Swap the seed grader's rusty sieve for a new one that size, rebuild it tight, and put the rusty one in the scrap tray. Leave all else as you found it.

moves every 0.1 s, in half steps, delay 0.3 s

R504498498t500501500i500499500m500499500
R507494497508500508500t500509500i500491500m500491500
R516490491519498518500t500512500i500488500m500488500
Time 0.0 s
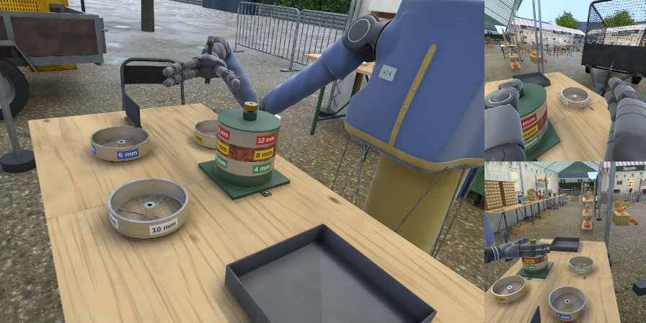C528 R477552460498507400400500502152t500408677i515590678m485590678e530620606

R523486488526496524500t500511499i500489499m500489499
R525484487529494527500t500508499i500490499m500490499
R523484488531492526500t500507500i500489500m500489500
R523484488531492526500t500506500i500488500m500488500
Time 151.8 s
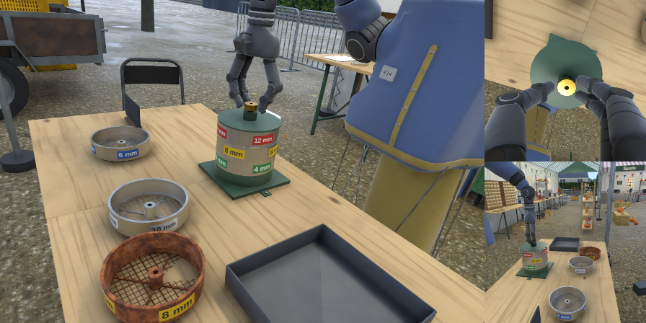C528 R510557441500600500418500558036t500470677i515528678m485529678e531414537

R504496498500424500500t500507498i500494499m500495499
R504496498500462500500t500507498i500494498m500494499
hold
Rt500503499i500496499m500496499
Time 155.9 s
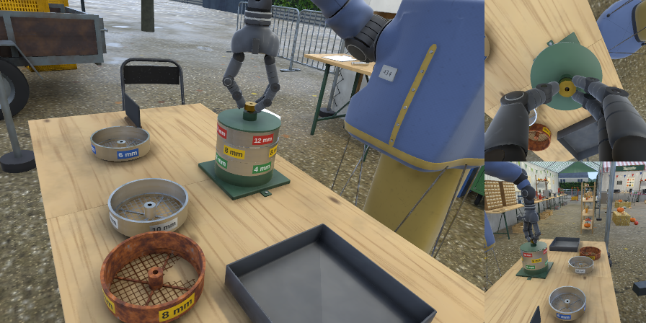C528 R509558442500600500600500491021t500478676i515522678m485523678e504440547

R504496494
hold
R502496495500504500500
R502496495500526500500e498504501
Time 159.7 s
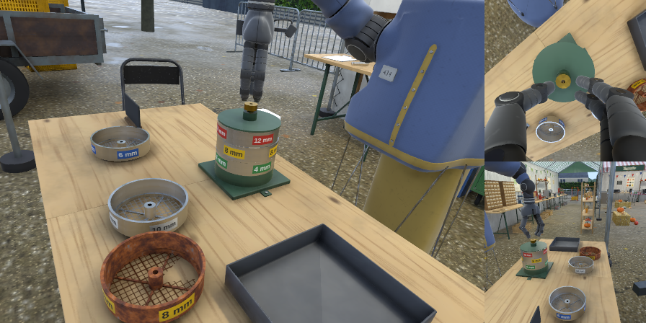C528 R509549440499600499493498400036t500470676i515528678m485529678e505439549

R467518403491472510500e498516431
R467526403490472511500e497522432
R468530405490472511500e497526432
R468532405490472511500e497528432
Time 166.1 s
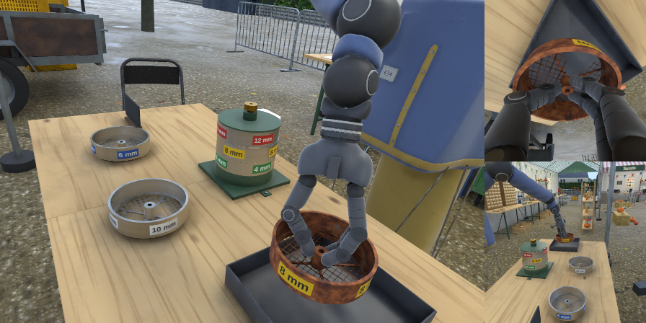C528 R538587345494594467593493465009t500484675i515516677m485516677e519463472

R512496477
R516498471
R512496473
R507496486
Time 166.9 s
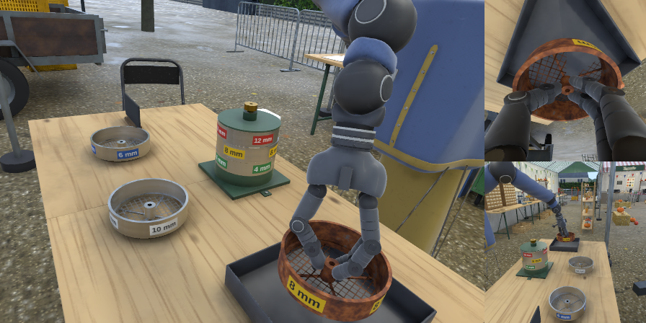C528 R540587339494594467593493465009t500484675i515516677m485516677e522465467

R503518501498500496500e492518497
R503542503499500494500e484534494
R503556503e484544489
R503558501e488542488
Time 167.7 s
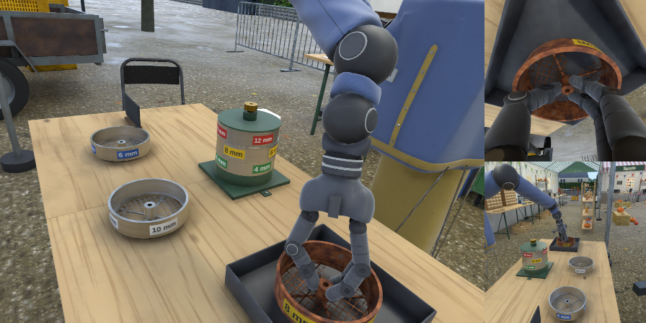C528 R540600339497594467593490465009t500484675i515516677m485516677e519472466

Rt500498500i500502500m500502500
Rt500497500i500503500m500503500
Rt500496500i500504500m500503500
Rt500490501i500511501m500509500
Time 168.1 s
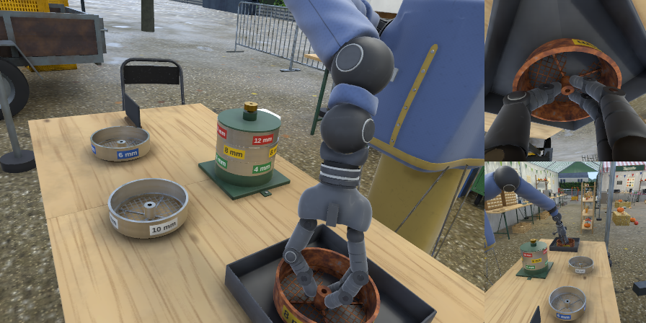C528 R540603339497594466593490465013t500482675i515517677m485518678e519475465

Ri500512501
Rt500491501i500512501
R503496501t500492501i500505500m500504500
R501478502t500483501i500509500m500510500
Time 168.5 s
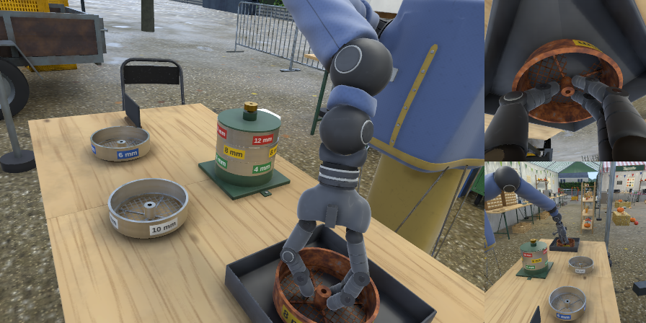C528 R540603339497594466593490465025t500476675i515524677m485524678e519475465

R500454500t500474500i500515500m500518500
R501426502t500483500i500513500m500515500
R503408503t500494500e511450519
R506398513t500502500e514440527
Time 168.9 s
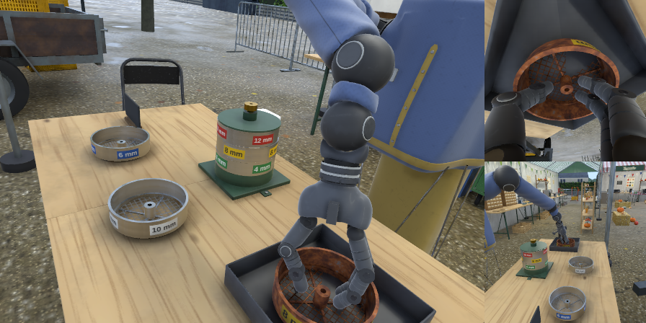C528 R540600340497594466593490465049t500463676i515534678m485533678e519474465

R511396521e509440535
R513400531e504442540
R512406534e505444541
R511426530
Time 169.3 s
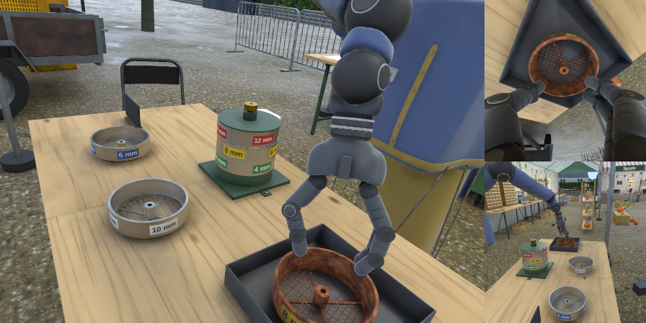C528 R541581341497594466593490465071t500452676i515545678m485545678e521463470

R510446522
R507474510
R503490501
hold
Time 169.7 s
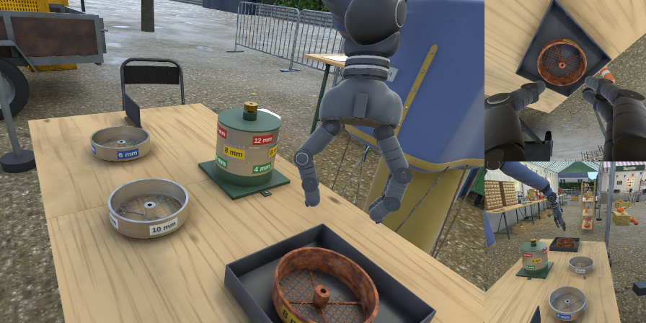C528 R544563348497594466593490465070t500452676i515545678m485545678e522450479

hold
hold
hold
R503498501
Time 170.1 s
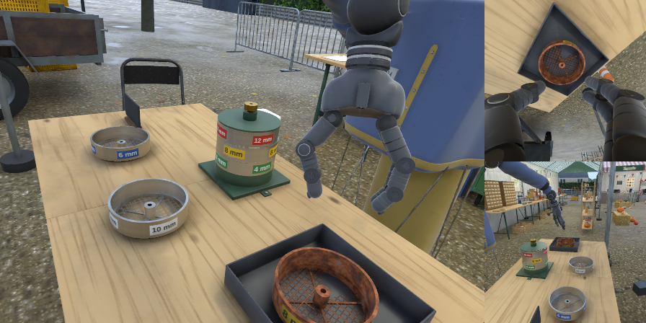C528 R544561349497594466593490465070t500452676i515545678m485545678e522449481

hold
hold
hold
hold
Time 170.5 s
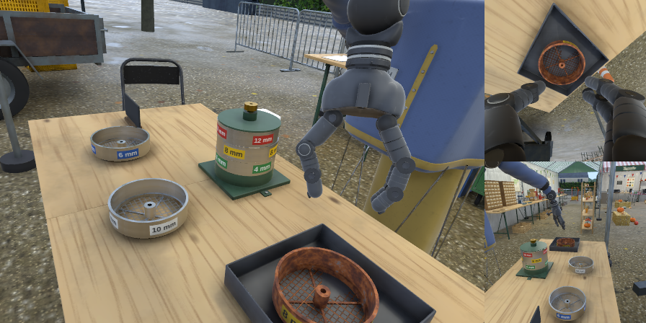C528 R544561349497594466593490465070t500452676i515545678m485545678e522448481

hold
hold
hold
hold
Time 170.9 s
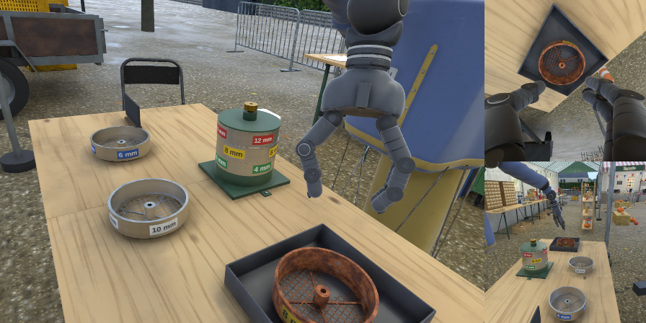C528 R544561349497594466593490465070t500452676i515545678m485545678e522448481

done
